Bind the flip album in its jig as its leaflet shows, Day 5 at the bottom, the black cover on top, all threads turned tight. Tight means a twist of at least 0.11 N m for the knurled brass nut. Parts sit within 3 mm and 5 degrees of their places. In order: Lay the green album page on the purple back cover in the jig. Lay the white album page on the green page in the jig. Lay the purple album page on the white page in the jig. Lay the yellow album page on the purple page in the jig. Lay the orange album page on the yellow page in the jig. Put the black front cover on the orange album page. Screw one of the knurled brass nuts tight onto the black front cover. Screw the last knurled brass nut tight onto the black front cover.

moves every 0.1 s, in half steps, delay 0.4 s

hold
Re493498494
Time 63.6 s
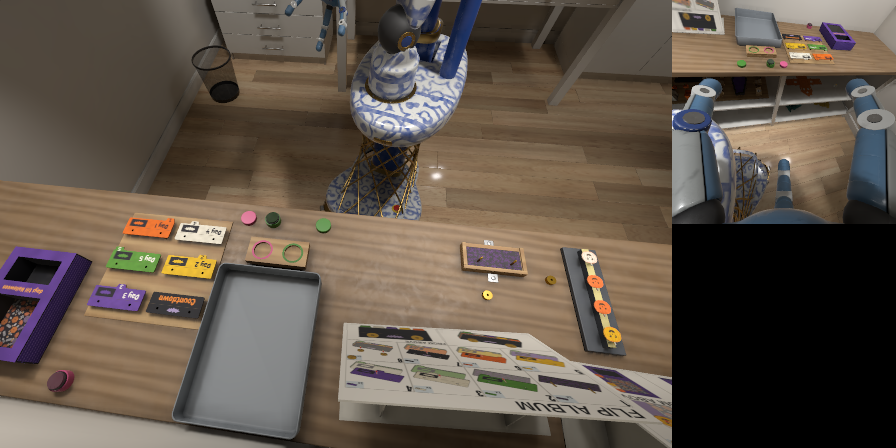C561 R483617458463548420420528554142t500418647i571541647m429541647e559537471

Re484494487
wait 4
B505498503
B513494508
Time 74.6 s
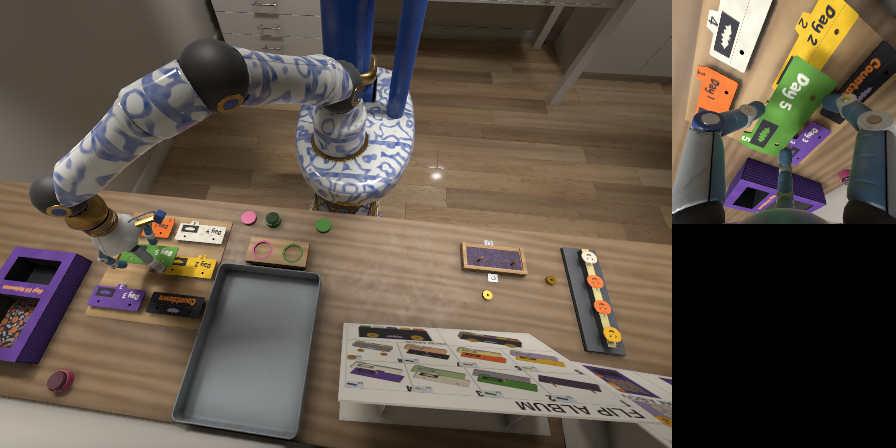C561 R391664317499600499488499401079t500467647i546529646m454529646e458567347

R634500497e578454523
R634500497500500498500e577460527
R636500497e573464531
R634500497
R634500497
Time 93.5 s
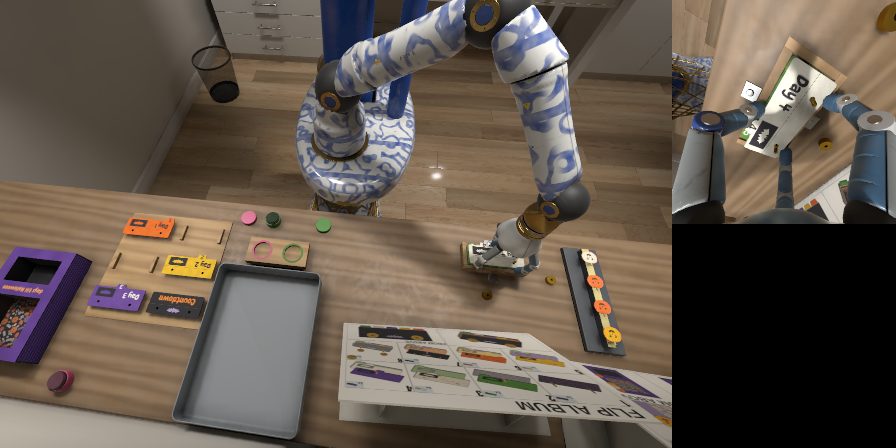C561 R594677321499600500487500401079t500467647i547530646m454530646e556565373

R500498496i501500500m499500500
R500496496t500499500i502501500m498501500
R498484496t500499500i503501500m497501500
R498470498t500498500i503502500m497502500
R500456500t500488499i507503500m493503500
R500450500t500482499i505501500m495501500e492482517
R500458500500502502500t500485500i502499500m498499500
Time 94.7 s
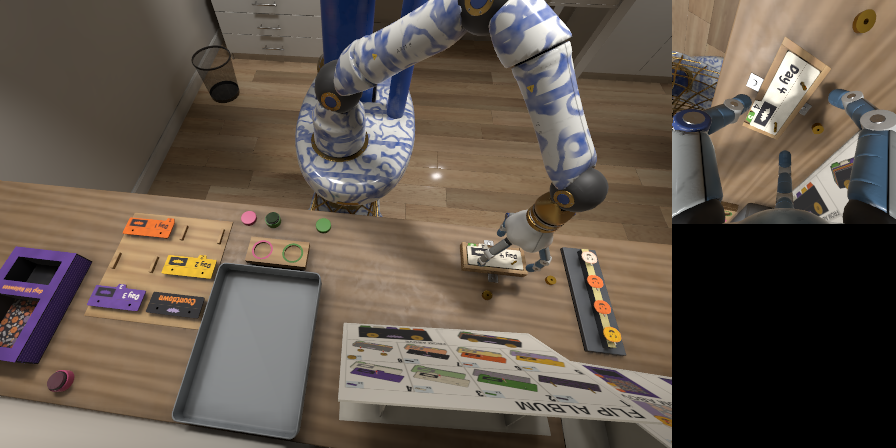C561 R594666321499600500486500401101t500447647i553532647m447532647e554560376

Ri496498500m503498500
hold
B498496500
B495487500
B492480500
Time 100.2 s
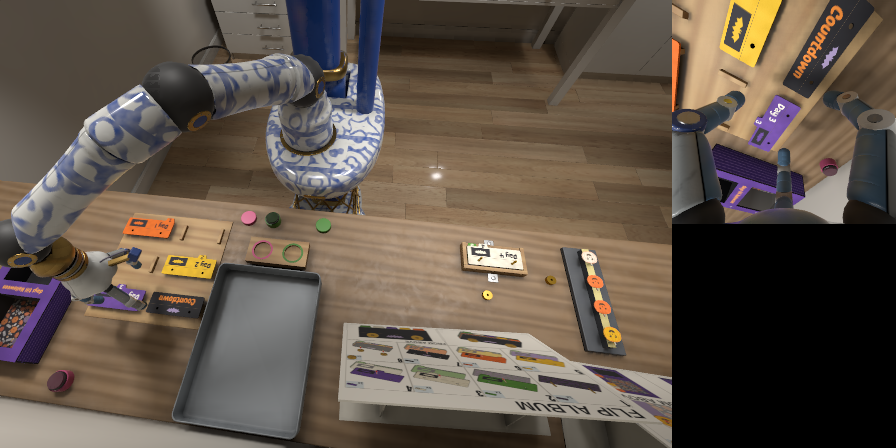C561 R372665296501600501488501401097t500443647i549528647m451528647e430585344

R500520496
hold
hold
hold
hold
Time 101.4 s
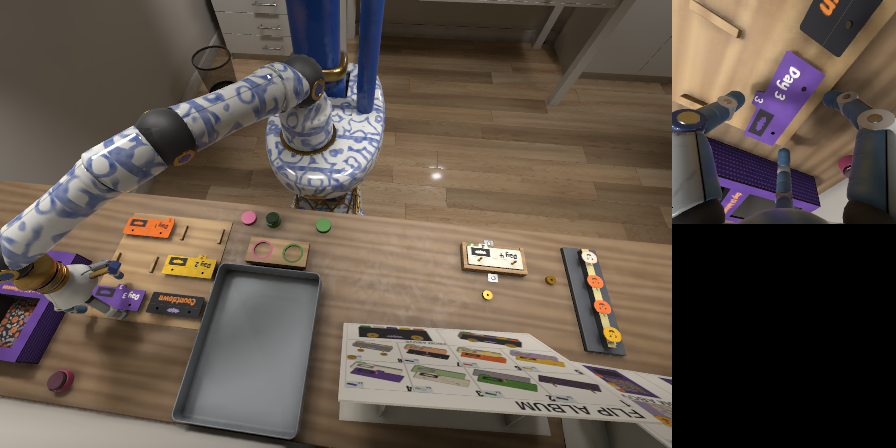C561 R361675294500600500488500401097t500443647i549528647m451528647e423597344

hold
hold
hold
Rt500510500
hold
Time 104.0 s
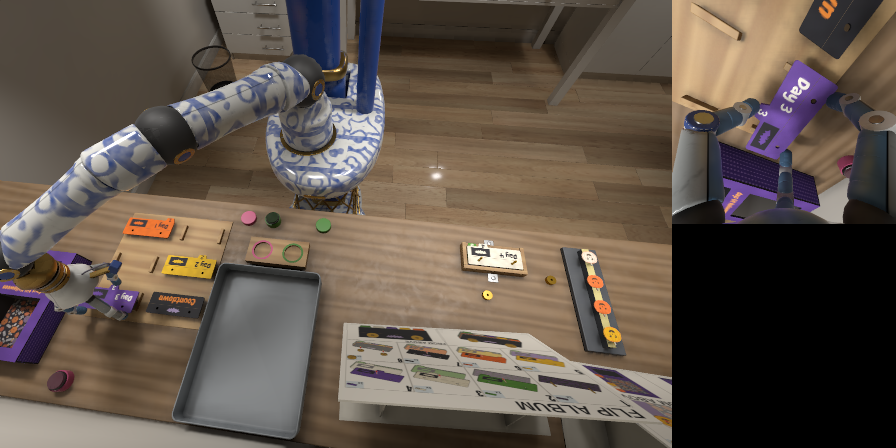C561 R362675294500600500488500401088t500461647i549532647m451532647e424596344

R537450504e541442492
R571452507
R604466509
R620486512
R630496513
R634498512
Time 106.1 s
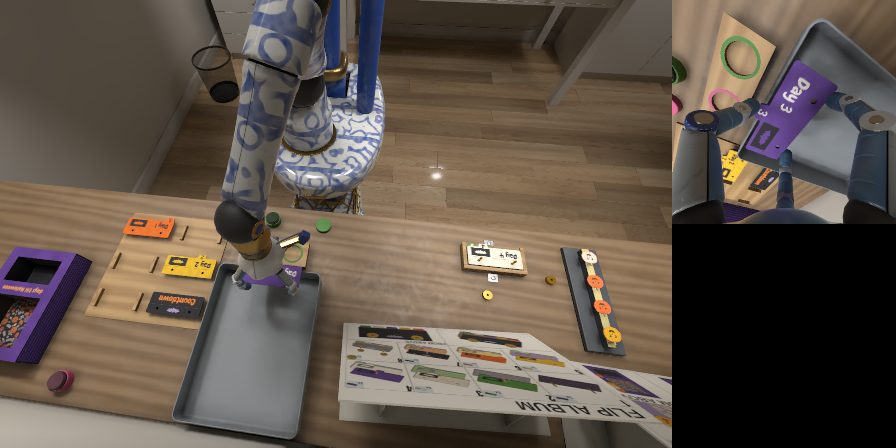C561 R466665307500600500488500401088t500461647i549532647m451532647e489547363

R630500513500502500500
R630500513
R630500513
R630498513
R630498513
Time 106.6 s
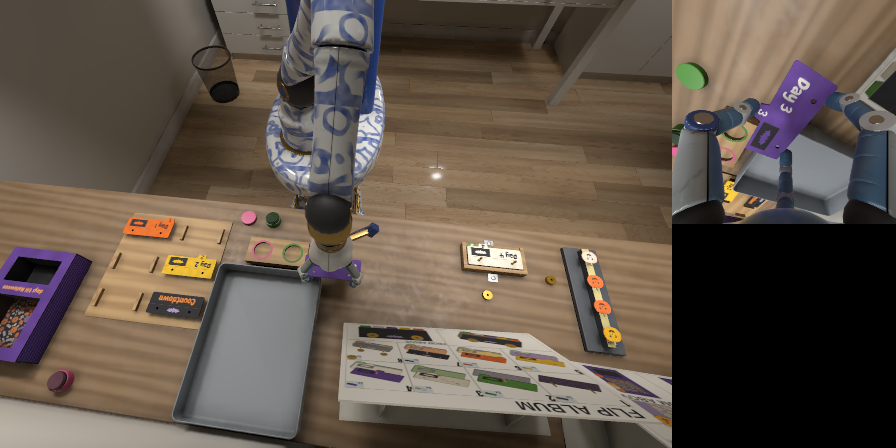C561 R497665310500600501488501401088t500461647i549532647m451532647e501547370

R628500513
R630500513e558528514
R630500513e560534514
R630500513
R628500513
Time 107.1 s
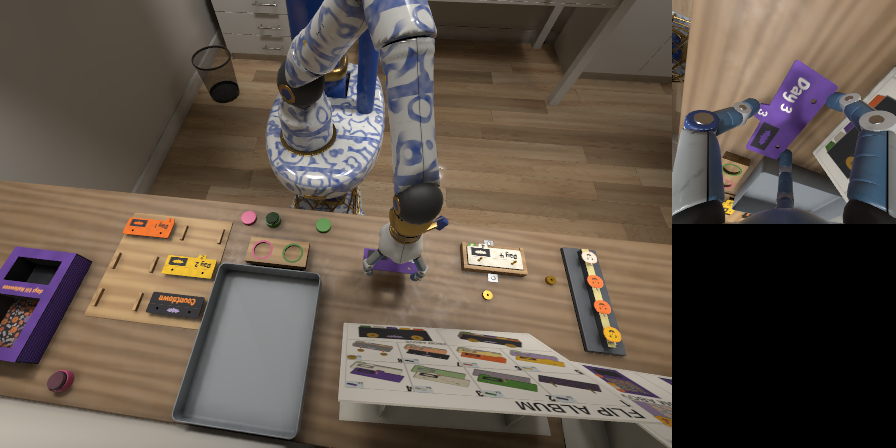C561 R535664315499600501487501401088t500461647i549532647m451532647e517552375

R628500511
R626500511498500498500
R618504510
R595516508
R569528505
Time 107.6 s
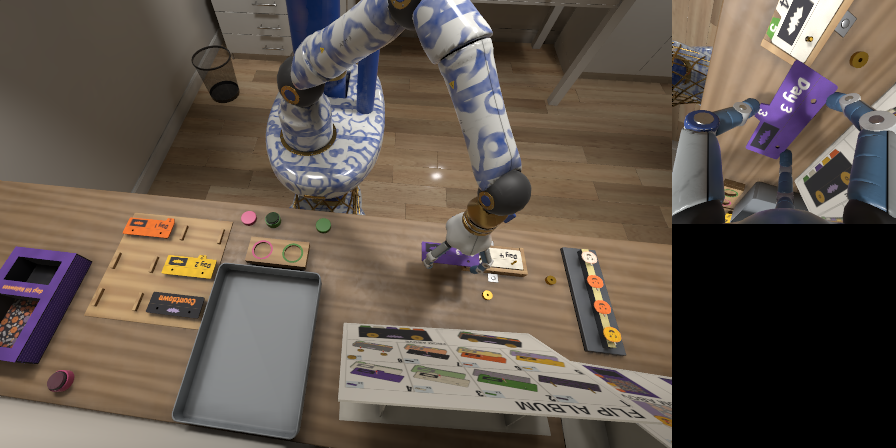C561 R568664319499600501487501401088t500461647i549532647m451532647e532563377

R538534502
R514530501
R500518498
R498506498
hold
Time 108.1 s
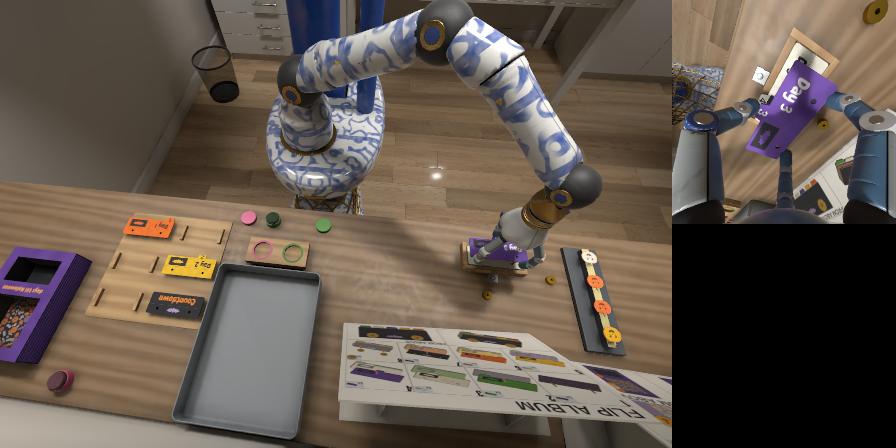C561 R592667322499600501487501401088t500461647i549532647m451532647e541575376

hold
hold
hold
hold
R500502500
R500506500
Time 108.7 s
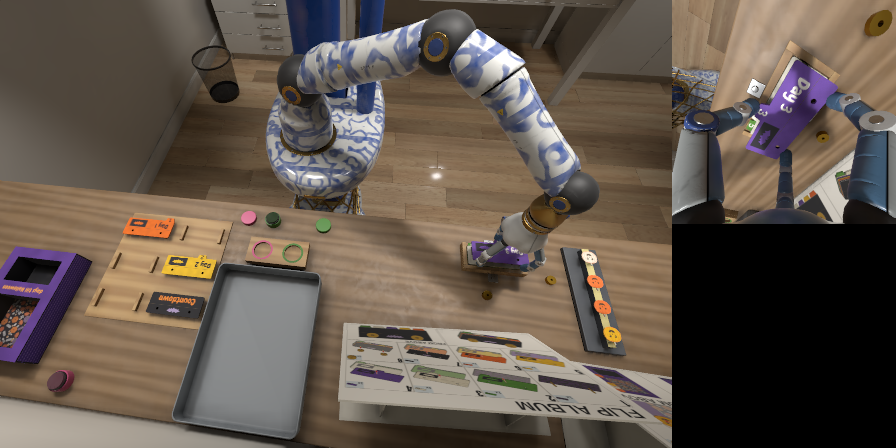C561 R594672322500600501487501401088t500461647i549532647m451532647e542578375

R500510500
R500510500
hold
hold
hold
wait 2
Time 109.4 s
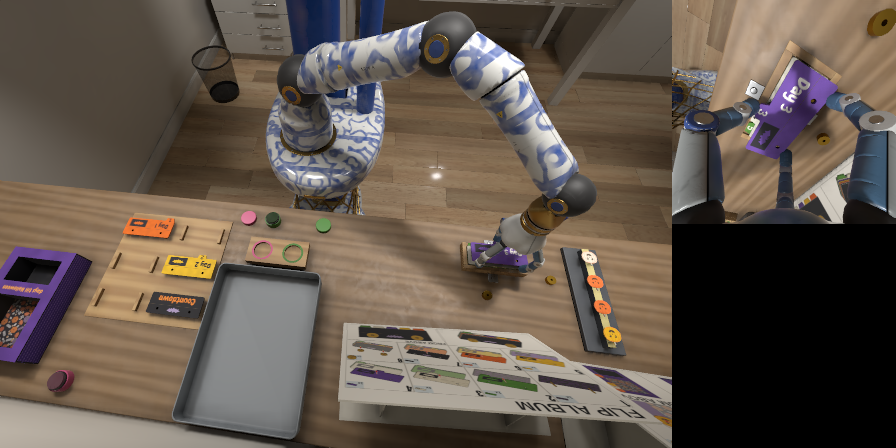C561 R594674322500600501487500401088t500461647i549532647m451532647e543579375

R498510502
R498518502
R500514500
R500504500
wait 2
R500500498t500505499i499497500m501497500
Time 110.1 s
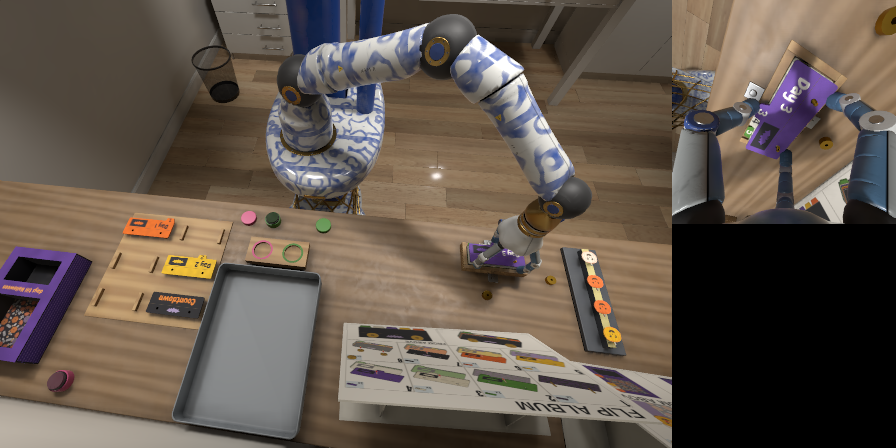C561 R594676322499600501487501401088t500461647i549532647m451532647e543580375

R500500496t500502500i500499500m500499500
R500498496t500499500i501500500m499500500
R500494496t500499500i501501500m499501500
R498480496t500498500i502501500m498501500
R492462499t500498500i503502500m497502500
R468446499t500493500i506503500m494503500e482456516
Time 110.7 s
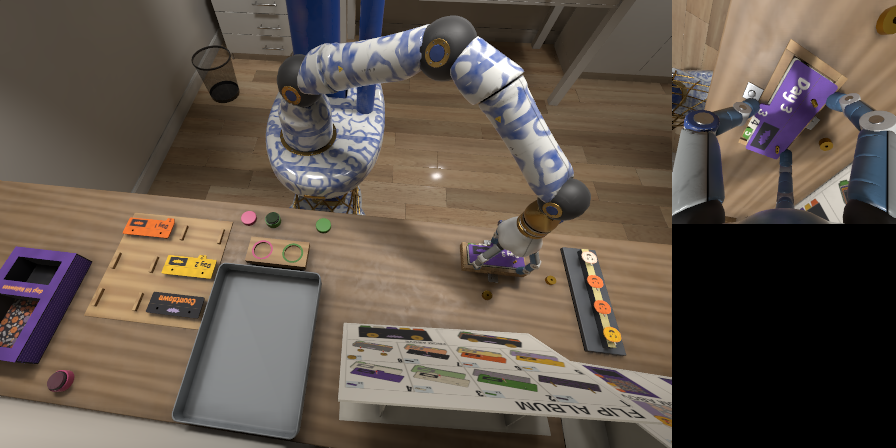C561 R594676322500600501487501401089t500460647i549532647m451532647e543580374

R436442499t500487499i506501500m494501500e468438521
R401460498t500486500i503499500m497499500
R377484497i500498500m500497500
R367498498t500496500i498497500m502497500
R365500498i497497500m503497500
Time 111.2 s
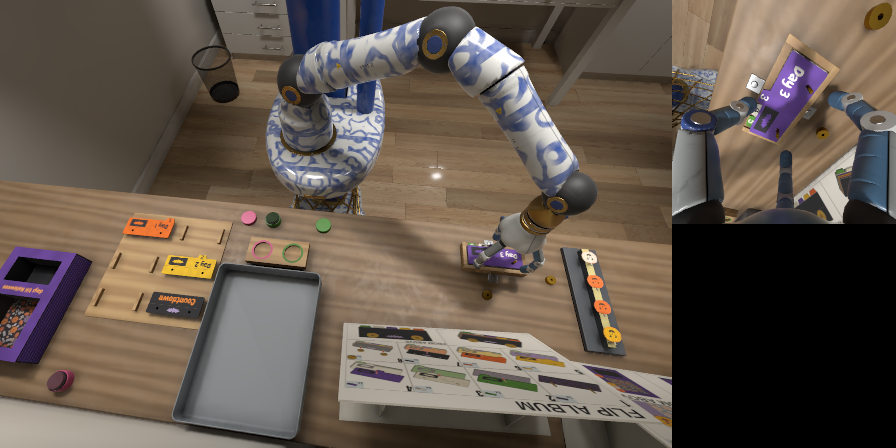C561 R590668321500600500487500401100t500454647i554534647m446534647e539571377

R363500498i496497500m504498500
R363500496i496497500m504498500
R365500496m503498500e445464496
R365500498i498499500e447470495
R365500498e447474493
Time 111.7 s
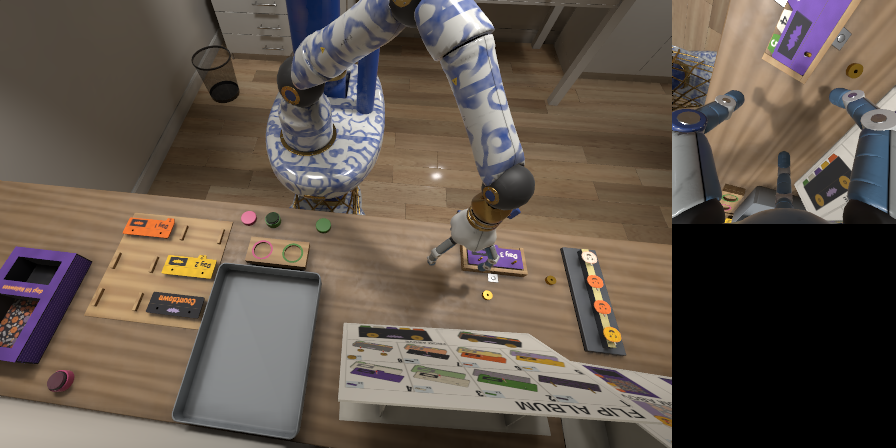C561 R558664320501600500487500401105t500442647i554531647m446531647e523555378

R365500498e445478490
R367500496e446480487
R365500498502498502500e448484485
R365500498e448488485
R365500498e450492483
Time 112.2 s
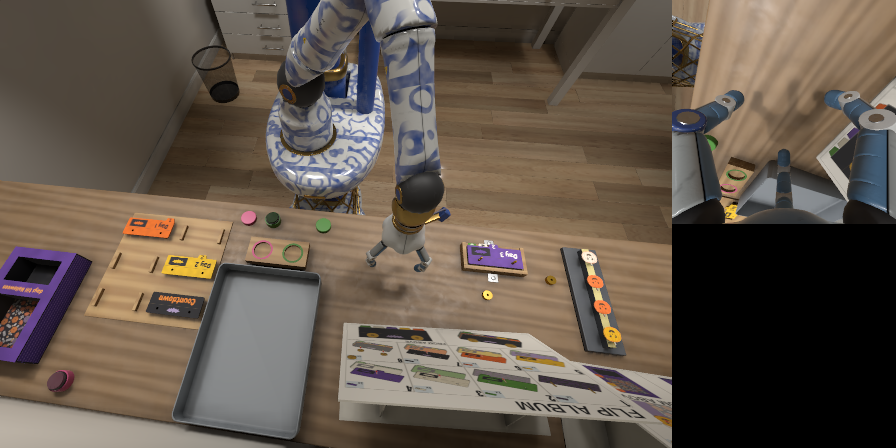C561 R526665318500600500487500401100t500442647i550529647m450529647e511548377

R367500498e452496481
R367500496500500500500e454500479
R367500498
R367500498
R367500498
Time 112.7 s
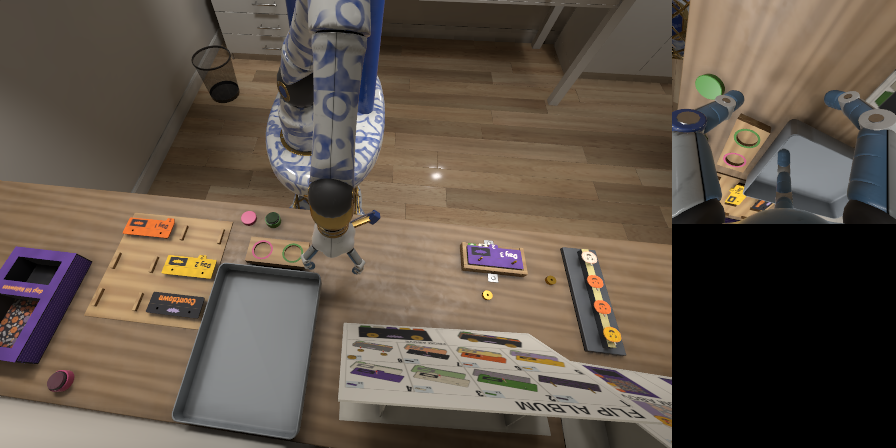C561 R491665317500600500488500401100t500442647i550529647m450529647e496544373

R367500498
R367500498
R367500498
R367500498
R369500497e442530464
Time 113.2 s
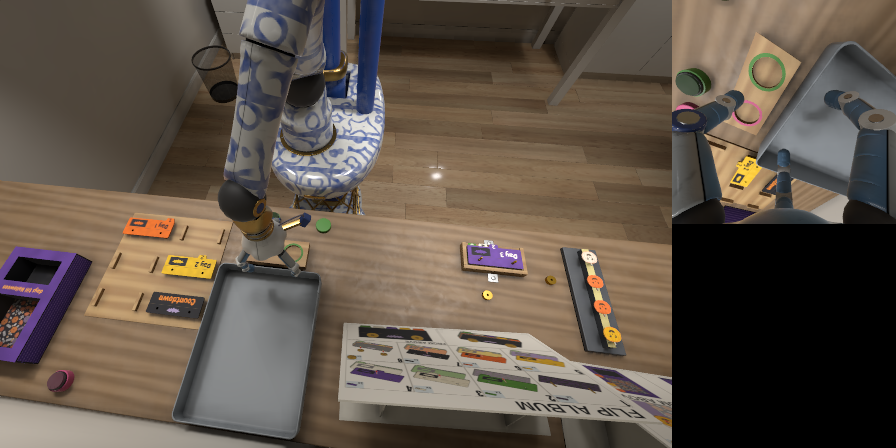C561 R453665315501600500488501401100t500442647i550529647m450529647e480546364

R371502497e440534464
R381510498498498502500e436538468
R409530499
R442546500
R474546497
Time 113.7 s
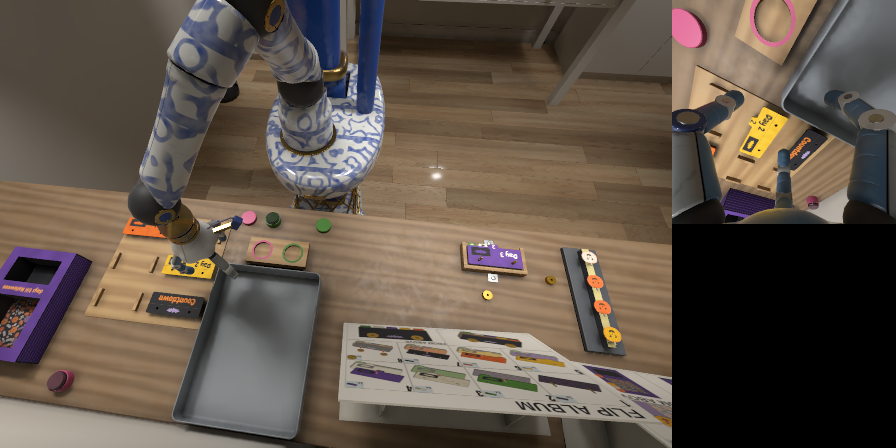C561 R419665314501600500488501401100t500442647i550529647m450529647e464553355

R492536499
R500520500
hold
R500500500500500500500
hold
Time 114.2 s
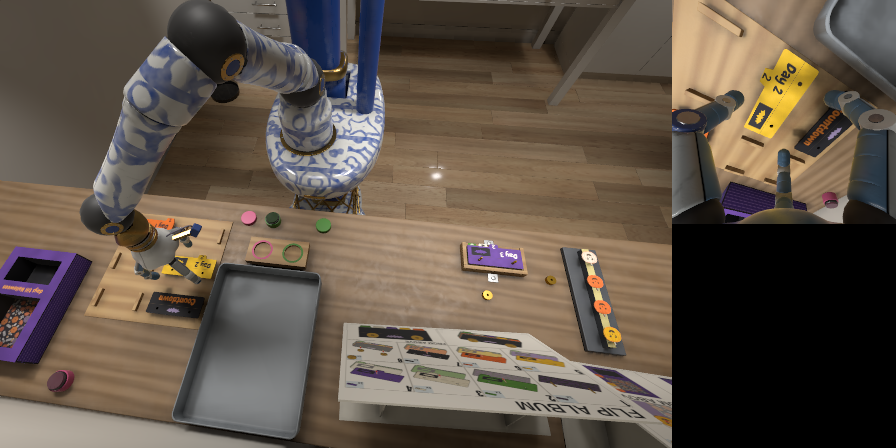C561 R401674313501600500489500401100t500442647i550529647m450529647e454561349

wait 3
R502512502t500504500i496497500m504498500
R504522504
R504526504m504498500
R502522502t500498500i499500500m501499500
R500514502t500502500i494497500m505497500
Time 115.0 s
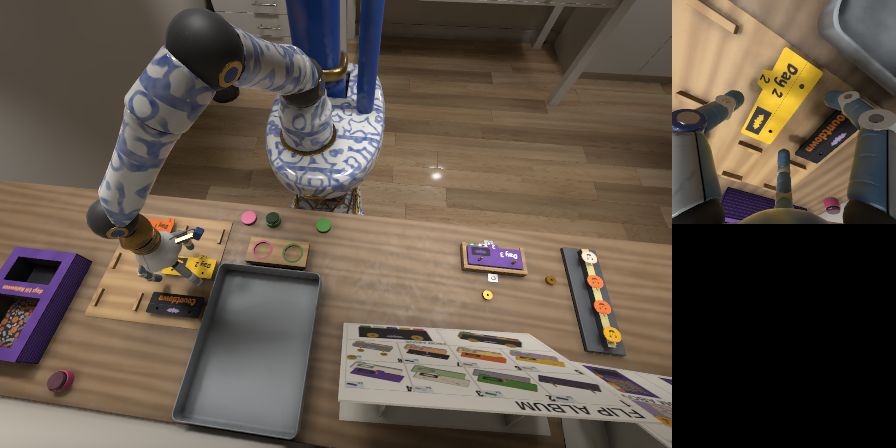C561 R401675313500600500489500401100t500442647i550529647m450529647e453562348

Rt500499500i499500500m501500500
Rt500501500i498499500m502499500
Rt500501500i502501500m499501500
Rt500509500
Rt500509500
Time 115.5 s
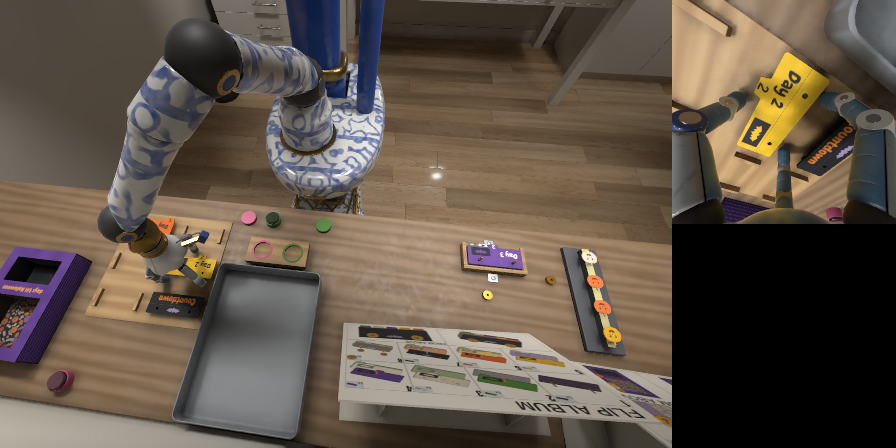C561 R402681314500600500489500401089t500446647i544526647m455526647e452564347

Rt500509500
Rt500507500m499500500
Rt500507500
Rt500507500
Rt500506500
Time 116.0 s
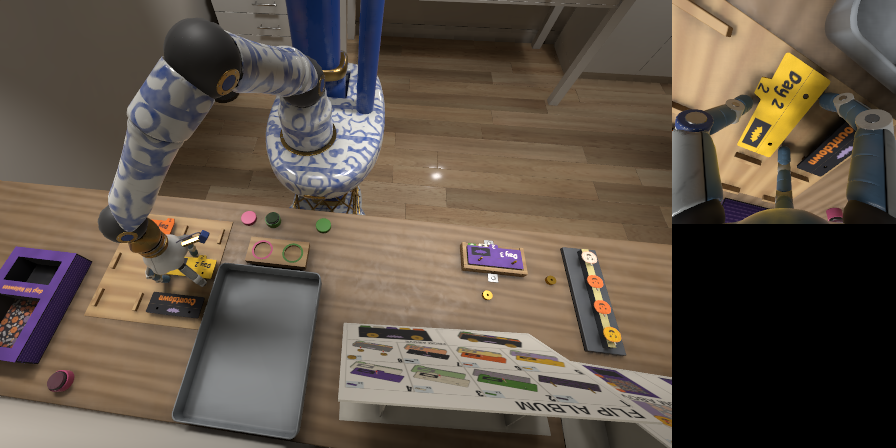C561 R402681314500600500489500401085t500453647i545526647m455526647e452564347

Rt500506500
Rt500507500
Rt500507499
Rt500509498
Rt500510498
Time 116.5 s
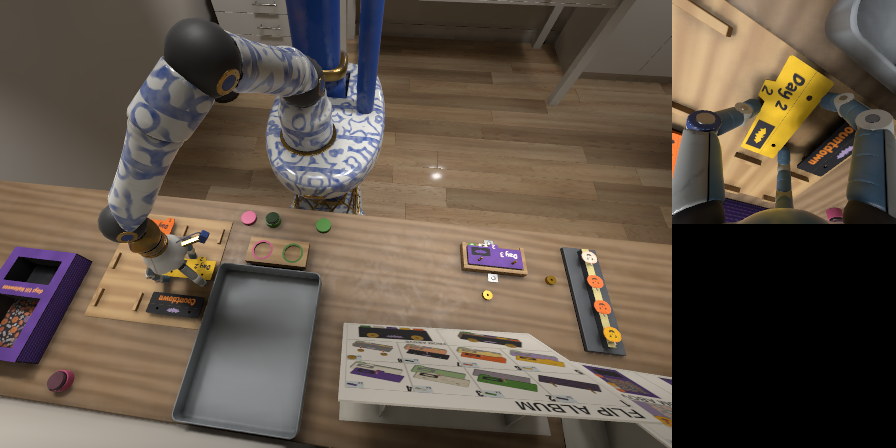C561 R402681314500600500489500401079t500463647i546527647m454527647e452564347

Rt500510497
R500498500t500506498
R500490500m501497500
R500482500i499496500
R500474500
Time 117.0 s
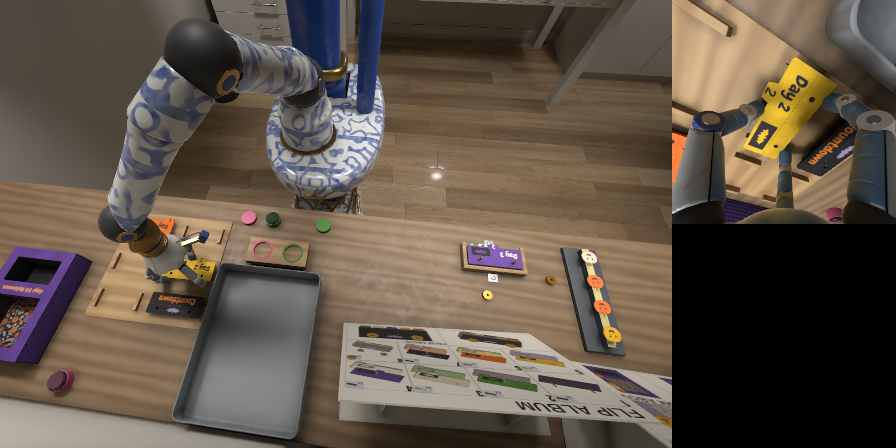C561 R402681314500600500489500401078t500467647i546529647m454529647e452564347

R500474500
R500482500
hold
hold
hold
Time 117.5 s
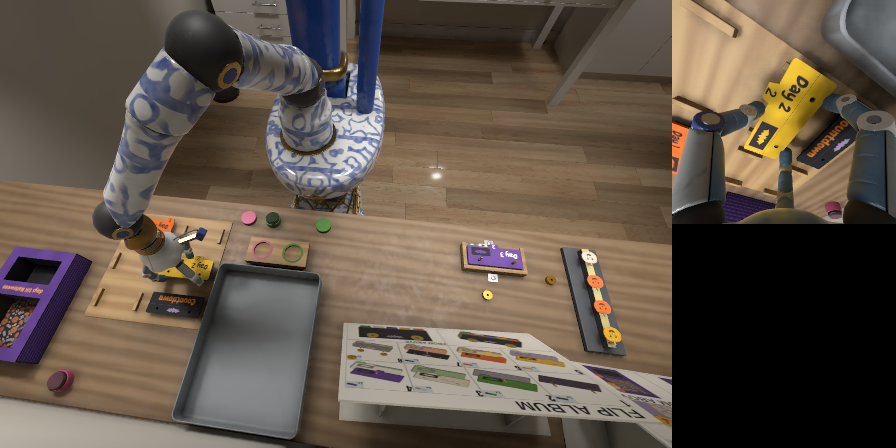C561 R402676314500600500489500401078t500467647i546530646m454529646e453561349

R502480500
R508462499
R534450500
R568452501
R601466502500502500500
R619486504e573464529
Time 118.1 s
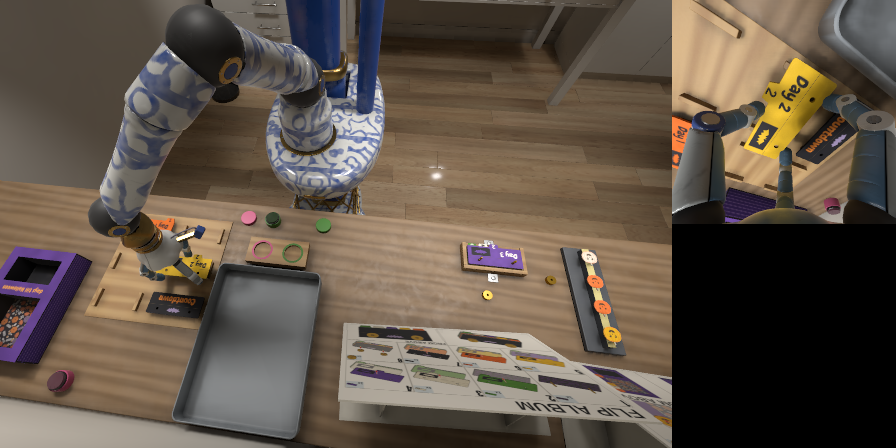C561 R402673314500600500489500401078t500467647i546530646m454529646e455559350

R629498503
R631500501
R631500503
R631500503
R631500503
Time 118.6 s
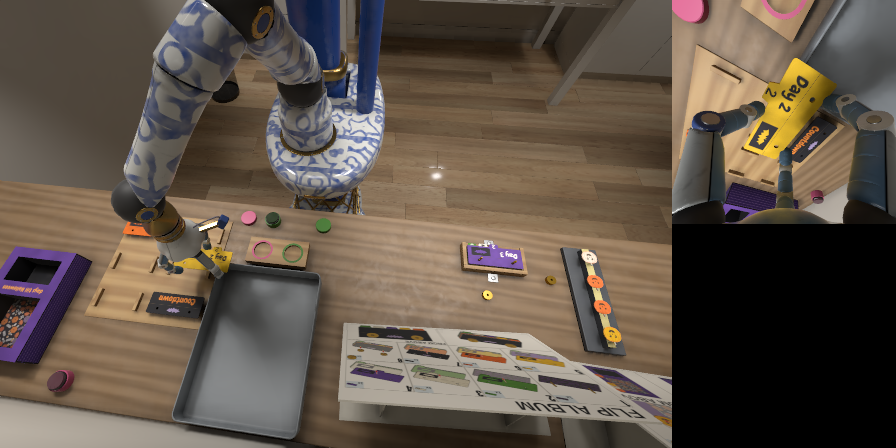C561 R421665315500600499488499401078t500467647i546530646m454529646e467550357

R631498503
R631498503
R631498503
R629500503e553500523
R629500503
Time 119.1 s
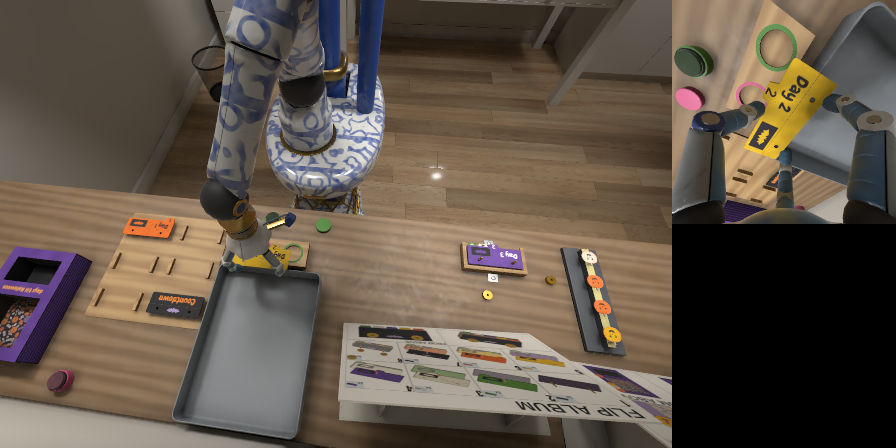C561 R459665316500600500488500401078t500467647i546530646m454529646e485544368

R631500501
R631498503498500500500
R631498503
R631500503500500498500
R629500503
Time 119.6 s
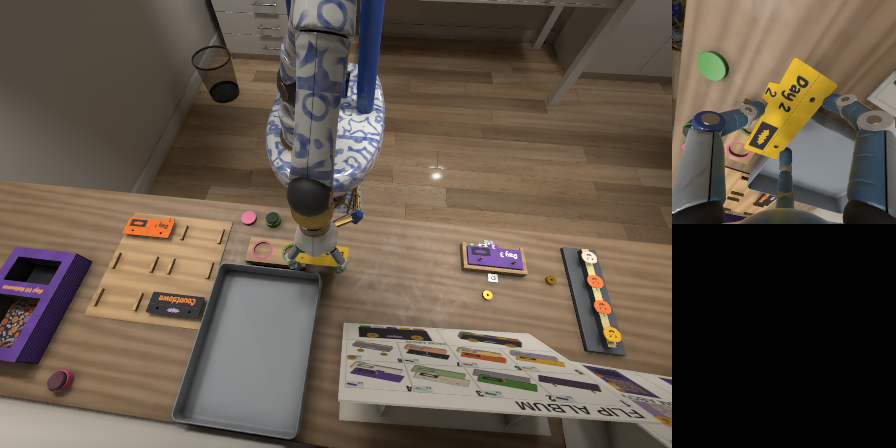C561 R493665318500600500488500401078t500467647i546530646m454529646e499544374

R629500503
R629498503e559528510
R631500503
R629500503498500498500
R629500503
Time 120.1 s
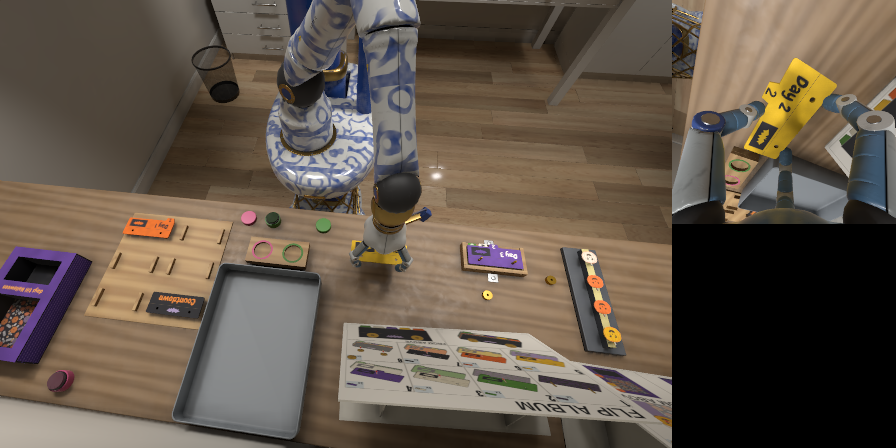C561 R527664319499600500488500401078t500467647i546530646m454529646e512548377

R629498503
R629498501
R625500501
R619504502
R597516502
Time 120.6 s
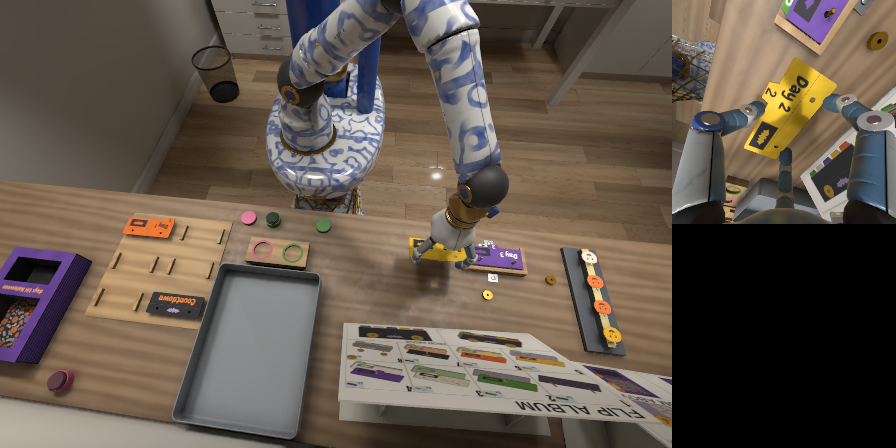C561 R561664321499600500487500401078t500467647i546530646m454529646e528559379

R570530499500502498500e536556494
R538534498
R514530499
R500518498
hold
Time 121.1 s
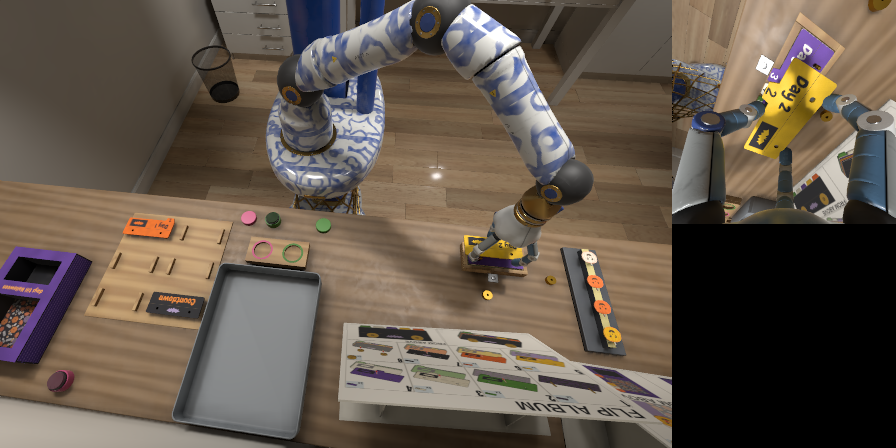C561 R591666322499600500487500401078t500467647i546530646m454529646e541574377

hold
hold
hold
hold
hold
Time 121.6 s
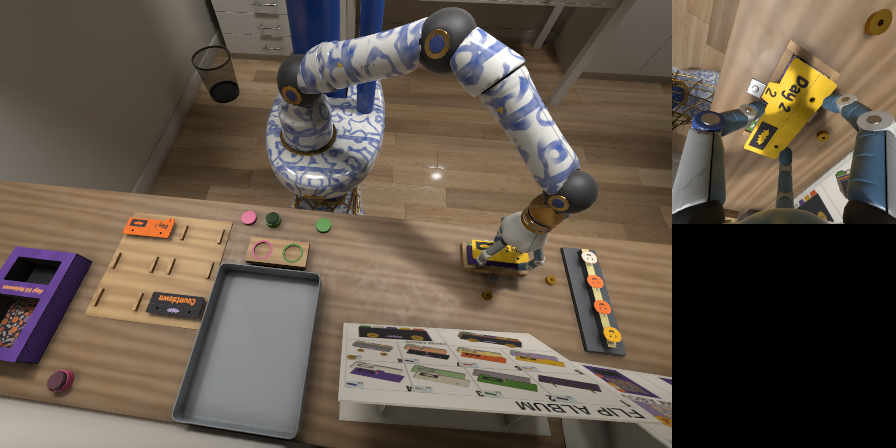C561 R594672322500600500487500401078t500467647i546530646m454529646e543578376

hold
R498504498
R498510498500498500500
R500512498
R500508500
R500504500
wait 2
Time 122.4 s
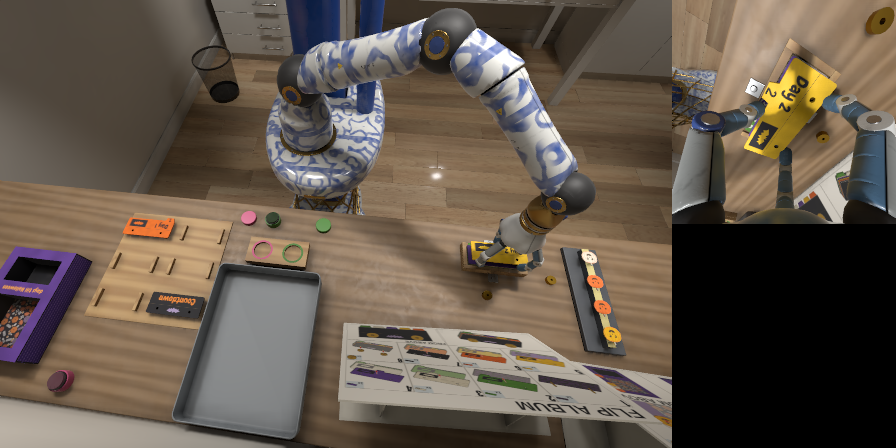C561 R594673322500600500487500401078t500467647i546530646m454529646e543578376

hold
hold
R498504500
R498510500
R500508500
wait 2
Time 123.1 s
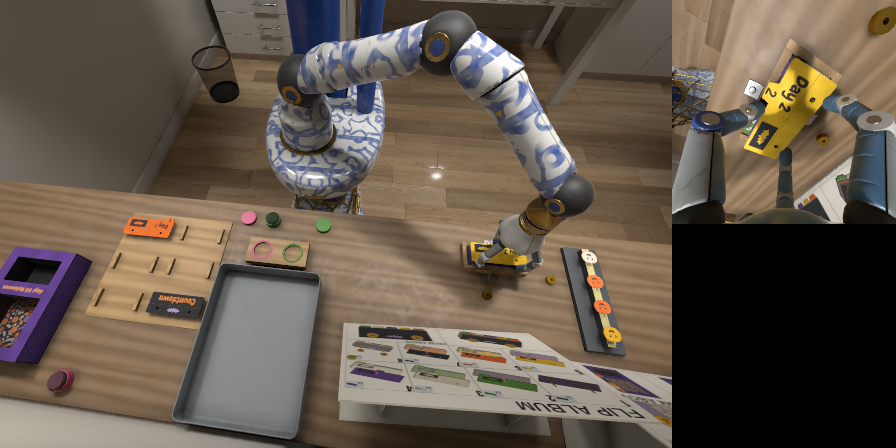C561 R594674322500600500487500401078t500467647i546530646m454529646e543579376

hold
Rt500503499i500498500m500498500
R500498498t500501500i500501500m500500501
R500498496t500499500i501501500m499501500
R497496494t500498500i502501500m498501500
R498482496t500498500i503501500m497501500
R492462499t500497500i503501500m497501500
R466448503t500488500i507502500m493503500
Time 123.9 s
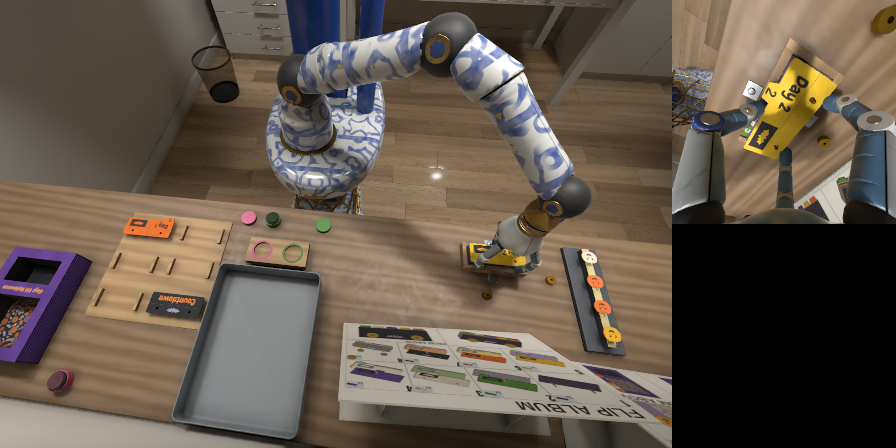C561 R594675321500600500487500401080t500466647i546530646m454530647e543579375

R434448507t500483500i505500500m495501500
R405466512i503499500m498499500
R383486514i499498500m501497500
R371498513i497498500m503497500e446436520
R369500514i496497500m504497500
